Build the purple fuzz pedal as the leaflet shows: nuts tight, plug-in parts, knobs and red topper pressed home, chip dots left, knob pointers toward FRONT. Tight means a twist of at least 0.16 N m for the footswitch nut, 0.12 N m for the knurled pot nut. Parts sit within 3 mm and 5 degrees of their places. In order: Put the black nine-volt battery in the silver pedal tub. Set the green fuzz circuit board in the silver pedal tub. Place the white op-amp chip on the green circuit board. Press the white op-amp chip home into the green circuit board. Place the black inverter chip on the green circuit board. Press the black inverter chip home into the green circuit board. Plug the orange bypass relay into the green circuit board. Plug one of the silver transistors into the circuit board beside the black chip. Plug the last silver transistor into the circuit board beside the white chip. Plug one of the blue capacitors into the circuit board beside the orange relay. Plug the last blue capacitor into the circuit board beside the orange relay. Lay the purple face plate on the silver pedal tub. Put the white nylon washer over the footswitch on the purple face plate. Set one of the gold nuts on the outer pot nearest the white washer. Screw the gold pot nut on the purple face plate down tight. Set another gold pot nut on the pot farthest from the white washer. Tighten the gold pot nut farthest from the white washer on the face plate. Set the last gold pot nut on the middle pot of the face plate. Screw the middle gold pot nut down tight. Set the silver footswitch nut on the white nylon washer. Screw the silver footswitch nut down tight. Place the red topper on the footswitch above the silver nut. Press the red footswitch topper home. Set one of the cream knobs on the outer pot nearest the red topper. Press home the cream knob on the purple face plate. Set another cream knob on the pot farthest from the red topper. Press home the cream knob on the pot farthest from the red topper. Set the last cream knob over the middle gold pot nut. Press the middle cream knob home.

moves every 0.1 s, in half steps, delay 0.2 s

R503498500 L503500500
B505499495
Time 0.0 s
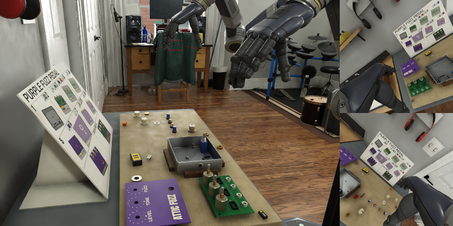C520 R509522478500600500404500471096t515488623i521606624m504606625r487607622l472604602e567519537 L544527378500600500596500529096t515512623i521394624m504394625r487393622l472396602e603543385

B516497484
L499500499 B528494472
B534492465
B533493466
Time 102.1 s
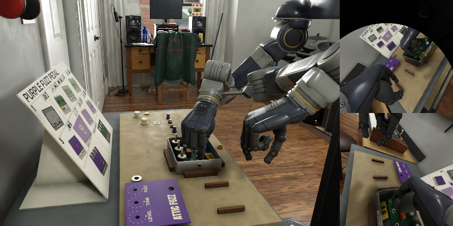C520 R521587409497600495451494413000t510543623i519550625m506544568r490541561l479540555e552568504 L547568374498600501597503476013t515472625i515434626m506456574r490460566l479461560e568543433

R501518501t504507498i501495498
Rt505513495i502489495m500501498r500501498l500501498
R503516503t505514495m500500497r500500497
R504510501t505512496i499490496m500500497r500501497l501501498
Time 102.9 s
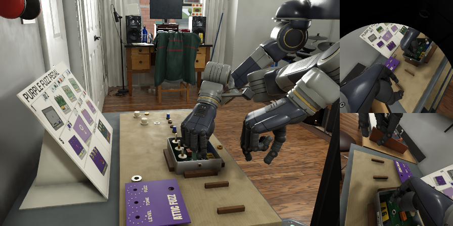C520 R521587409497600495451494413000t512552620i523542623m506544565r490542558l479541553e553568504 L546568374498600501597502476013t515472625i515434626m506456574r490460566l479461560e568544433

R501472501t505505499i498493497m501500500r500501500
R503466500t507507498i500491496m500500499
R501466499t506493504i498506502m500500501r500499500
R503478500m500499504r500498504l500499503
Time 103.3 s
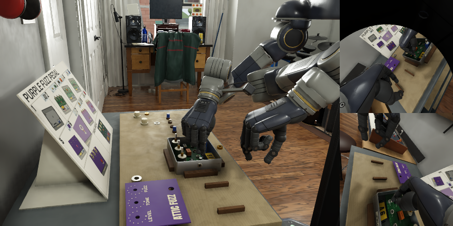C520 R521583409497600495451494413000t509551621i519545624m506545564r490543557l479542552e551566504 L547568374498600501597502476013t515472625i515434626m506456574r490460566l479461560e568544433

Rm500499507r500498506l500498505
Rm500499507r500499506l500498505
Rm500499506r500499504l501499504
Rt507495501i500504501r500500503
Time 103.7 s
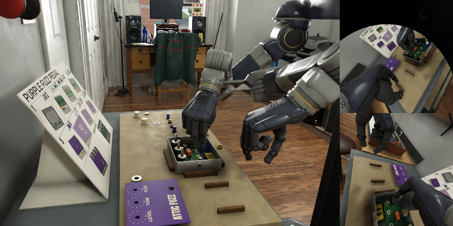C520 R521579409497600495451494413000t507548623i517547624m506544567r490541561l478540555e549564503 L547568374498600501597503476013t515472625i515434626m506456574r490460566l479461560e568543433

hold
Rt507498501i501501501
Rt506499501i501501501m500500498r500500498l500500499
R500502500m500500497r500500497l500500498
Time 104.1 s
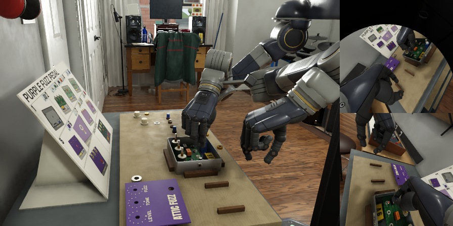C520 R521579409497600495451494413000t508548622i518546624m506543573r490541565l479539559e549564503 L547568374498600501597502476013t515472625i515434626m506456574r490460566l479461560e568544433

R500508500m500500497r500500497l500500497
R500516500t504493502i500506502m500500499r500500499l500500499
R501522501m500500501r500500501l500500501
R501522501i500506502m500500503r500500502l500500502
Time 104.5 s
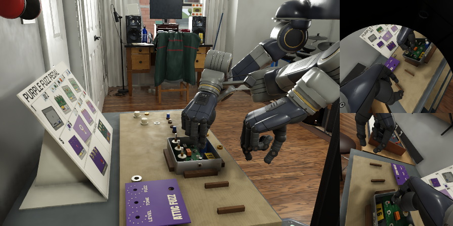C520 R521580409497600495451494413000t509548622i519546624m506543571r490541563l479539557e549565503 L547568374498600501597502476013t515472625i515434626m506456574r490460566l479461560e568544433

R501518501t504496501i501505501r500500502
R500512500i501504501
R501508499t503498500i501502501m500500499r500500499l501500499
R503506500i501503502m500500497r500500498l501501498
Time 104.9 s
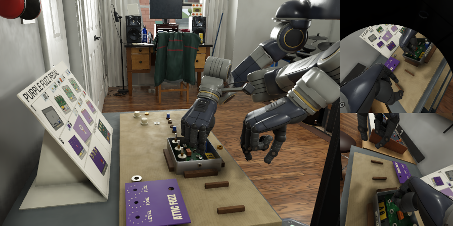C520 R521584410497600495451494413000t509547621i519546624m506543573r490540564l478539558e552567504 L547568374498600501597502476013t515472625i515434626m506456574r490460566l479461560e568544433

Rm500500497r500500497
R503502500m500500497r500501498l500501498
R503504500r500501498e497496503
R503506500l500500499
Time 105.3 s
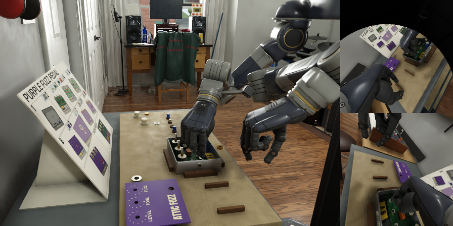C520 R520586410497600495451494413000t509548620i521546624m506543571r490540563l479540556e552568504 L547568374498600501597502476013t515472625i515434626m506456574r490460566l479461560e568544433

R501510499
R503514500
R501516501i501504501
R500518503t502498501m500500499
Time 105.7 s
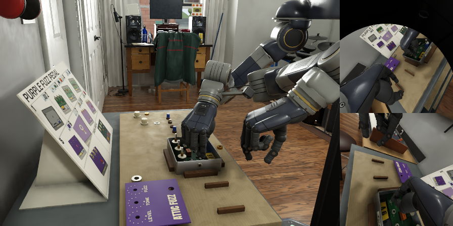C520 R521587409497600495451494413000t509547620i521545624m506543569r490541561l479540555e552567504 L547568374498600501597503476013t515472625i515434626m506456574r490460566l479461560e568543433

Rt503501501i500502501
R501514501t504506499i501497499r500500499l500500499
R501510501t505509498i501493497m500501498r500501498l500501498
R503502503t504504500i499498499m500500497r500501497
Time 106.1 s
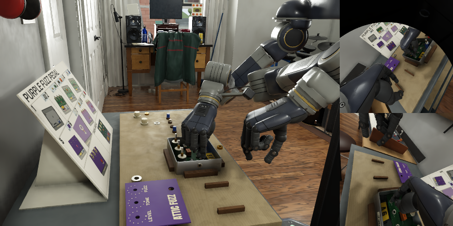C520 R521587409496600494451493413000t509547620i521544623m507543568r490541561l478540555e553568505 L547568374497600501597503476013t515472625i515434626m506456574r490460566l479461560e568543433

R506494503t504500501i497503501m500501498r500501498
R504484501t503497502i495506502m500500501r500500501l501499501
R503474500t504495502i497506502m500500504r500499504l501499503
R503470500t505495503i498506502m500499505r500498505l501499504
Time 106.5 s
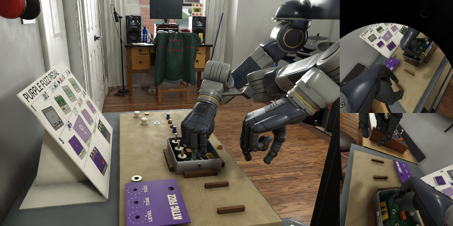C520 R521587409497600495451494413000t510549621i521543623m507544566r490542558l478541553e552567504 L546568374498600501597502476013t515472625i515434626m506456574r490460566l479461560e568544433

R503466500t506495503m500499505r500499504l500499504
R501472499i498505502m500500504r500499503
R500486500r500500502
R501496501m500500502r500500502l500500501
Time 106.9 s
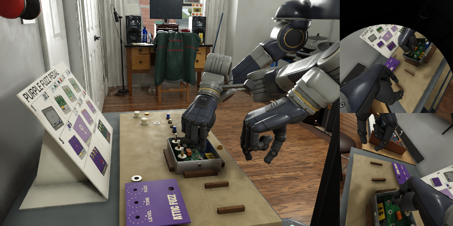C520 R521580409497600495451494413000t508547622i518546624m506543571r490541563l479540557e550565503 L547568374498600501597503476013t515472625i515434626m506456574r490460566l479461560e568543433

Ri500505502
hold
Rt506496502
Rt506499500i501502501
Rm500500498r500500498l500500499
Rt505498500m500500497r500500497l500500498
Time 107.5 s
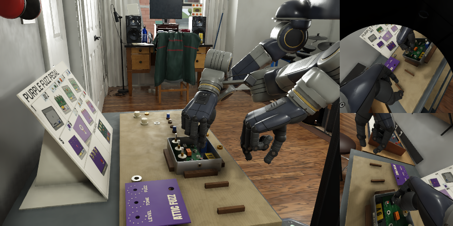C520 R521579409497600495451494413000t508547622i518546624m506543574r490540566l479539559e549564503 L547568374498600501597502476013t515472625i515434626m506456574r490460566l479461560e568543433

Rt504494502i500506502m500500498r500500498
Rt504495502i500506502m500500501r499500500l501500500
Ri500505502r500500501l501500501
Rt504497501r500500501
Ri501503501
R500498503t504499500i502502501m500500499r500500499
R496492521500494500500t503495501i501506502r499500500
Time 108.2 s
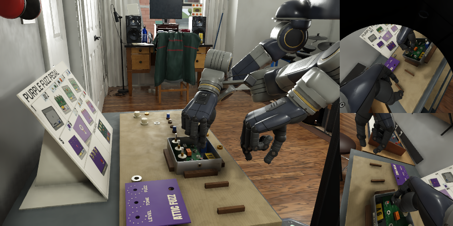C520 R521579409497600495451494413000t509547621i519546624m506543573r490540564l479539558e549564503 L547568374498600501597502476013t515472625i515434626m506456574r490460566l479461560e568543433

R491488545500486500500t503488502i500512503m500500501r500500501l500500501
R484492572500478500500t502483502i499517503r500500502e513500557
R478496594500472500500i499516502m500500502
R475498603500468500500t501493500i499510500
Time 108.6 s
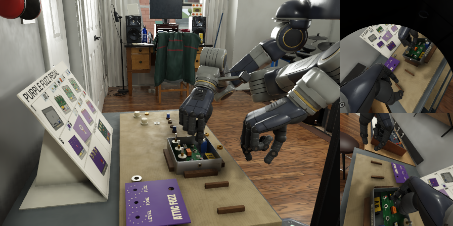C520 R519577416497600495458494410000t511540622i520551626m506543573r490540565l479539559e550564507 L547568374498600501597503476013t515472625i515434626m506456574r490460566l479461560e568543433

R475498603499466499500t501498501i498504499
R475498603501468499500t502500501
R476500602501468499500i498500500
R476500602500468500500i498499499e508482543
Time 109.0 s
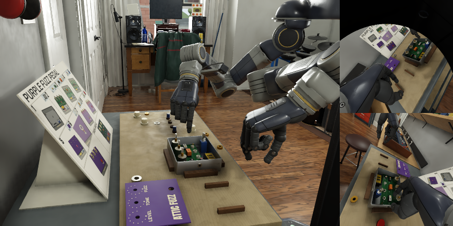C520 R513577439499600494480494402008t512530623i518563627m506543574r490540566l479539559e555565521 L547568374498600501597503476013t515472625i515434626m506456574r490460566l479461560e568543433

R475498603500468500500t501501500
R473498602501468501500
R475500600501466501500
R475504600500468500500t501501501i499500500
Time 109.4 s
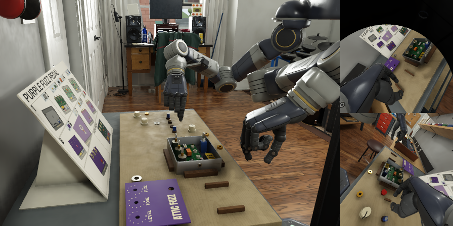C520 R507577461501600494504494400007t514531624i516562626m506543574r490540566l479539559e558562530 L547568374498600501597502476013t515472625i515434626m506456574r490460566l479461560e568544433

R476508599501470499500
R482520582503474500500e488470517
R487532561501478501500e491478511
R493534535
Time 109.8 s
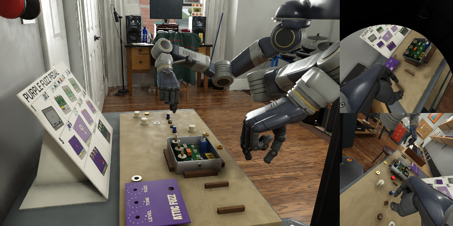C520 R501579483502600494527493404006t515532625i515562626m507543574r490540566l479539559e556556535 L546568374498600501597502476013t515472625i515434626m506456574r490460566l479461560e568544433

R497528514501496501500
R500516503
hold
R503500497
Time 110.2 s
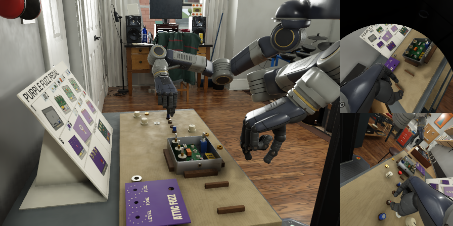C520 R499586490502600494535494406006t515532625i515562626m507543574r490540566l479539559e556554537 L546568374498600501597502476013t515472625i515434626m506456574r490460566l479461560e568543433

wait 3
R503498497
hold
R503498497
hold
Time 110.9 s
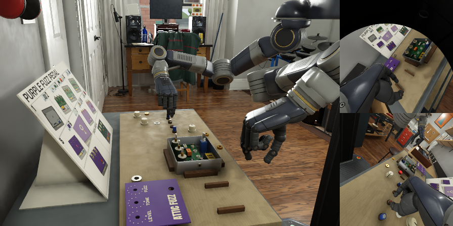C520 R499586490502600494534494406006t515532625i515562626m507543574r490540566l479539559e556555537 L547568374498600501597502476013t515472625i515434626m506456574r490460566l479461560e568543433

hold
R501502499500498500500
R501508499
R503514500
R503520500
R503518500
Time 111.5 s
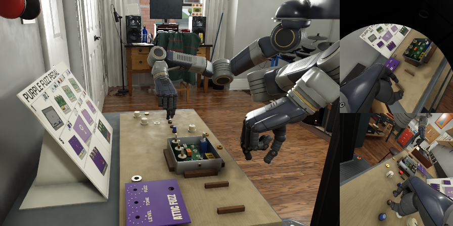C520 R499587490502600494535494407006t515532625i515562626m507543574r490540566l479539559e556555536 L547568374498600501597502476013t515472625i515434626m506456574r490460566l479461560e568543433

R501512499
R501508499
R501506499
hold
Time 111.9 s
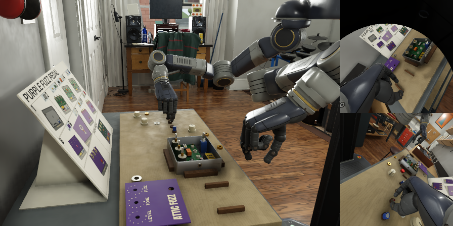C520 R499591490502600494535494407006t515532625i515562626m507543574r490540566l479539559e557556536 L547568374498600501597502476013t515472625i515434626m506456574r490460566l479461560e568543433

hold
hold
Rt501506500i501494500
hold
Rt500506500i501493500
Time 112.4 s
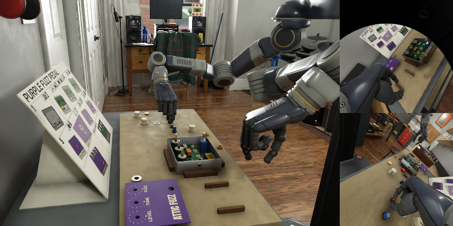C520 R499592490502600494535494407006t515532625i515562626m507543574r490540566l479539559e557557535 L547568374498600501597502476013t515472625i515434626m506456574r490460566l479461560e568543433

Rt500500499i501493499
Rt500505498i500495498m500500499
Rt501508497i501494497m500500497r500500497l500500498
Rt501509498
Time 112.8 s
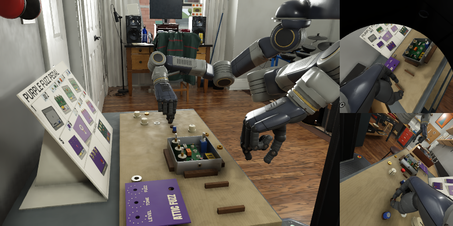C520 R499592490502600494535494407000t515535625i516555626m507543574r490540566l479539559e557557535 L547568374498600501597502476013t515472625i515434626m506456574r490460566l479461560e568543433

Rm500500497r500500497l501500497
R503496497t501507498m500500497r500500497
R503492497m500500497r500500497l501501498
R501488499
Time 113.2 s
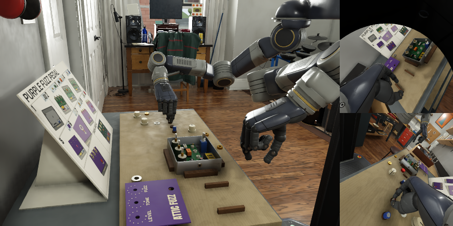C520 R499592490502600494535494407000t515537625i516556625m507543571r490540563l479539557e557557535 L547568374498600501597502476013t515472625i515434626m506456574r490460566l479461560e568543433

R501484499m500500497r500501498l500501498
R501480499
R503478500
R504480499
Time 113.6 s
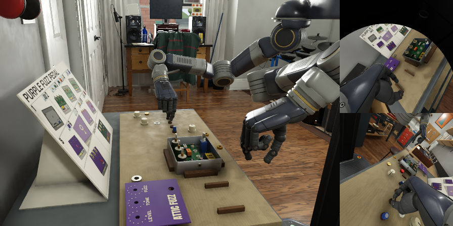C520 R499589490502600494535494407000t515537624i516556625m507544567r490541560l479541554e557556536 L547568374498600501597502476013t515472625i515434626m506456574r490460566l479461560e568543433

R501486499
R501490499
hold
hold
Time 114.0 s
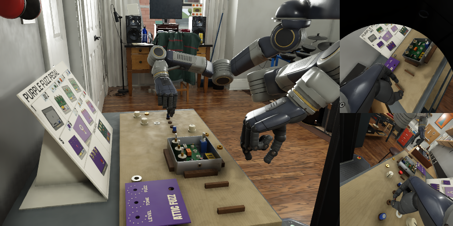C520 R499586490502600494535494407000t515537624i516556625m507544566r490541559l479541554e556555536 L547568374498600501597502476013t515472625i515434626m506456574r490460566l479461560e568543433

hold
R503472494500502500500
R507450482500508500500
R520458444500528500500e510510502
R531478406500548500500e528538495
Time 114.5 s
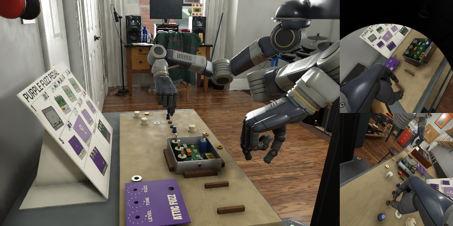C520 R499584490502600494535494406000t515537624i516556625m507544566r490541559l479541554e556554536 L546568374498600501597502476013t515472625i515434626m506456574r490460566l479461560e568543433

R537492386500558500500e531550481
R537496383500560500500e527548473
R537498383500560500500
R537500383499562501500
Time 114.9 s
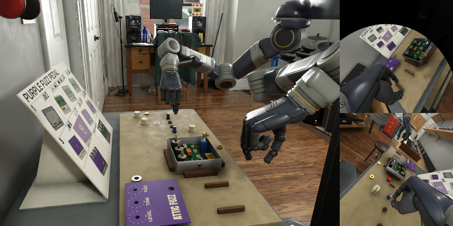C520 R505578472500600494504494400000t515537624i516556625m507544566r490541559l479541554e560561535 L547568374498600501597502476013t515472625i515434626m506456574r490460566l479461560e568543433

R537500383499562501500
R537500389499558499500
R529514410500548500500
R522532434499536501500
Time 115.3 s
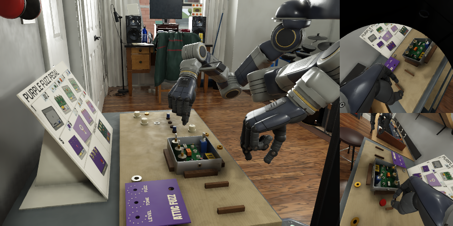C520 R512578447497600495460494409000t515537624i516556625m507544566r490541559l479541554e562568526 L547568374498600501597502476013t515472625i515434626m506456574r490460566l479461560e568543433

R512538466499520501500e512518480
R504534490
R500520500
R501506501
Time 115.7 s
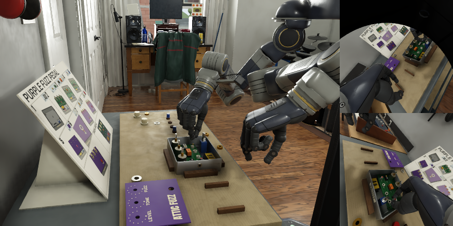C520 R517583432496600495437494423000t515537624i516556625m507544566r490541559l479541554e562572517 L547568374498600501597502476013t515472625i515434626m506456574r490460566l479461560e568544433

hold
hold
hold
hold
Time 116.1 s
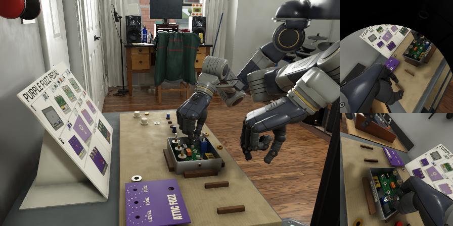C520 R517586432496600495436494423000t515537624i516556625m507544566r490541559l479541554e564574517 L547568374498600501597502476013t515472625i515434626m506456574r490460566l479461560e568544433

hold
R501500501
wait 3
R501500499
R501504499
R501504499
R501504499
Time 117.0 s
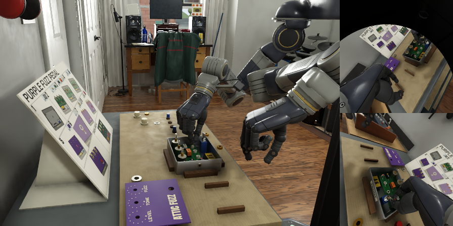C520 R517586432496600495436494423000t515537624i516556625m507544566r490541559l479541554e564574517 L547568374498600501597502476013t515472625i515434626m506456574r490460566l479461560e568544433

hold
R503504500
Rt502505499i501495499
R501502501m500500501l500500501
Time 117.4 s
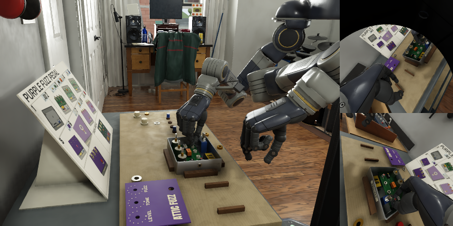C520 R517587432496600495436494423000t515537624i516556625m507544566r490541559l479541554e564574517 L547568374498600501597502476013t515472625i515434626m506456574r490460566l479461560e568544433

Rr500500501
Ri500494498
hold
hold
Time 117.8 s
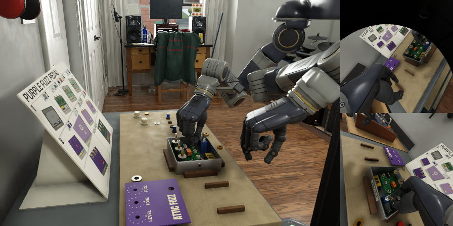C520 R517588432496600495436494423000t516537625i517557626m507544567r490541560l479541554e565574517 L547568374498600501597503476013t515472625i515434626m506456574r490460566l479461560e568544433

R500502500t501509497i502491497
R497504500t501514495i502485495m500501499r499501499l500500499
R499506499t502518494i503482493m500501498r499501498l500500498
R500506500m500500497r500501497l500501498
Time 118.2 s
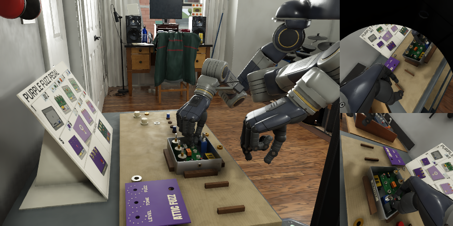C520 R517588432496600495436494423000t516537625i516556626m507544567r490541560l478541555e565574517 L547568374498600501597502476013t515472625i515434626m506456574r490460566l479461560e568544433

R503508500m500500497l500501498
R501510499r500501498
R500512500l500500499
R500512500
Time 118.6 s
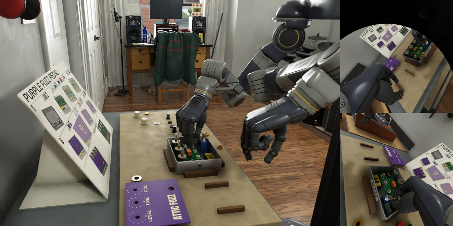C520 R517589432496600495437494423000t516538625i516555626m507544564r490542558l478542552e565575517 L547568374498600501597503476013t515472625i515434626m506456574r490460566l479461560e568544433

R500512500
hold
R500512503
hold
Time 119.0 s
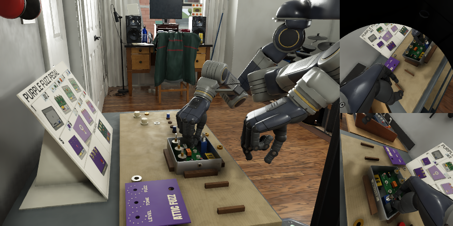C520 R517589432496600495437493423000t516538625i516555625m507544564r490543557l478542551e566575517 L547568374497600501597503476013t515472625i515434626m506456574r490460566l479461560e568544433

R499508501
R499504501
R500502503t500517493m500501499r500501499
R500500503
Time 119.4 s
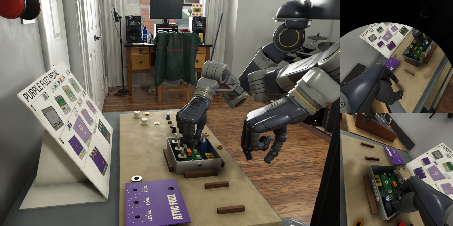C520 R517589432496600495437493423000t516538625i516555625m507544563r490543556l478542551e566575517 L547568374498600501597503476013t515472625i515434626m506456574r490460566l479461560e568544433

hold
hold
R503498500
hold
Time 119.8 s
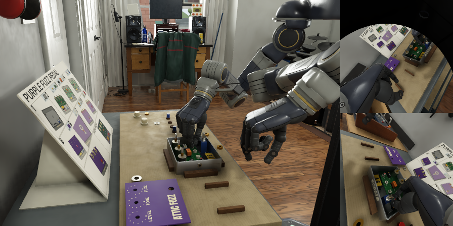C520 R517589432496600495437494423000t516538624i516555626m507546563r490543556l478542551e565575517 L547568374498600501597502476013t515472625i515434626m506456574r490460566l479461560e568544433

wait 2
R501500501t501510496i502490496
Rt500502499i500498499
Rt500499500i500501500
Rt500498500i500502500
Rt500497500i500503500
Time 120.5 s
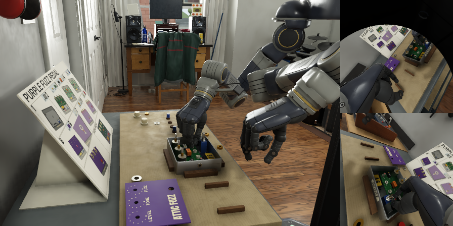C520 R517589432496600495436494423000t516537624i516556626m507546563r490544556l478542551e565575517 L547568374498600501597503476013t515472625i515434626m506456574r490460566l479461560e568544433

Rt500497500
Rt500498500
Rm500500502r500499502l500500501
Ri500501500m500498507r500498506l500500503
R500498500m500499504r500499504l501499504
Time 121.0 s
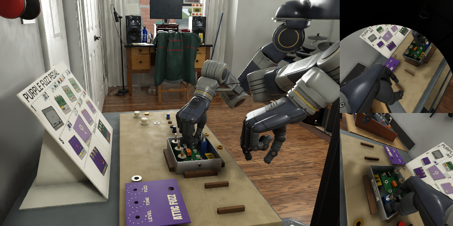C520 R517589432496600495436494423004t516534624i516559626m507545563r490544556l478542551e566575517 L547568374498600501597502476013t515472625i515434626m506456574r490460566l479461560e568544433

R500496500t499500500m499499506r500498506l502497504
R500490500m499501504l501498504
R503484500l500499504
R503480500m500500502r500500502l500500502
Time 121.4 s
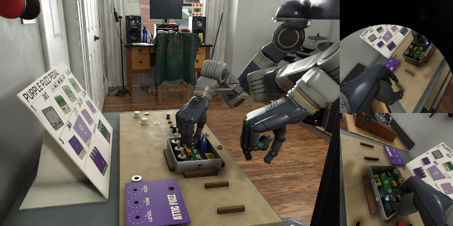C520 R517589432496600495436494423004t516533624i516560626m507544568r490541562l479540555e565575517 L547568374498600501597502476013t515472625i515434626m506456574r490460566l479461560e568544433

R501480499m500500502r500500502l500500502
hold
Rm500500501
Rm500499501
